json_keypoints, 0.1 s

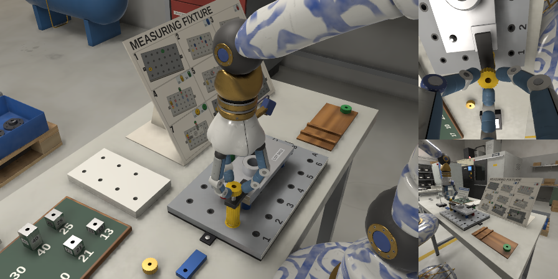R 332 -4 118, 0 1 -100, -80 60 1, 24, tips 0 -20 146, 18 10 146, -16 10 146. Base. Camera 85 442 593, 45 -67 -60, -83 -55 -1
{"arm": {"points": [332.7, -5.3, 238.3, 349.9, -17.4, 118.1, 314.7, 9.0, 118.5], "thumb": [0.0, -20.5, 146.3], "index": [17.9, 9.6, 146.4], "middle": [-16.4, 10.2, 146.3]}, "base": [0.0, 0.0, 0.000]}

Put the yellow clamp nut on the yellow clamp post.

{"arm": {"points": [332.8, -5.2, 233.6, 344.3, -12.9, 113.5, 320.7, 4.8, 113.7], "thumb": [0.0, -15.3, 144.4], "index": [10.9, 6.6, 143.4], "middle": [-11.4, 6.2, 144.3]}, "base": [-0.1, -0.1, 0.000]}
